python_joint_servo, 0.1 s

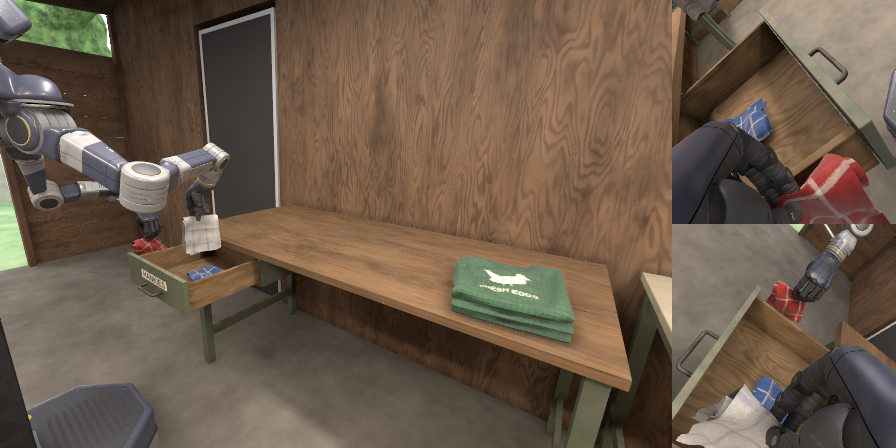R joints 63 68 -82 92 101 -81 -64, 435 -206 973, 0 1 -100, 0 100 1, 0, tips 16 41 123, 21 57 125, 4 56 125, -12 53 122, -27 54 109. L joints 64 39 -70 71 73 -88 -91, 433 259 801, 0 0 -100, -1 100 0, 0, tips 16 -41 123, 21 -57 125, 4 -57 125, -13 -53 121, -28 -54 109. Torso joints 625. Base. Camera -85 -1232 1243, 75 60 -26, 63 -78 2
right.servo_j([1.099, 1.188, -1.432, 1.605, 1.771, -1.418, -1.123])
right.gripper.move(0.000)
right.move_thumb(0.016, 0.041, 0.123)
right.move_index(0.021, 0.057, 0.125)
right.move_middle(0.004, 0.056, 0.125)
right.move_ring(-0.012, 0.053, 0.122)
right.move_little(-0.027, 0.054, 0.109)
left.servo_j([1.110, 0.680, -1.228, 1.245, 1.282, -1.528, -1.595])
left.gripper.move(0.000)
left.move_thumb(0.016, -0.041, 0.123)
left.move_index(0.021, -0.057, 0.125)
left.move_middle(0.004, -0.057, 0.125)
left.move_ring(-0.013, -0.053, 0.121)
left.move_little(-0.028, -0.054, 0.109)
torso.move(0.625)
base.move(0.000, 0.000, 0.000)

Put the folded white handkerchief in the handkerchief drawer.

right.move_thumb(0.016, 0.048, 0.120)
right.move_index(0.021, 0.051, 0.123)
right.move_middle(0.004, 0.054, 0.124)
right.move_ring(-0.012, 0.052, 0.122)
right.move_little(-0.027, 0.055, 0.109)
left.servo_j([1.090, 0.660, -1.234, 1.240, 1.266, -1.501, -1.588])
left.move_thumb(0.017, -0.049, 0.121)
left.move_index(0.021, -0.051, 0.123)
left.move_middle(0.004, -0.054, 0.124)
left.move_ring(-0.013, -0.052, 0.121)
left.move_little(-0.028, -0.055, 0.109)
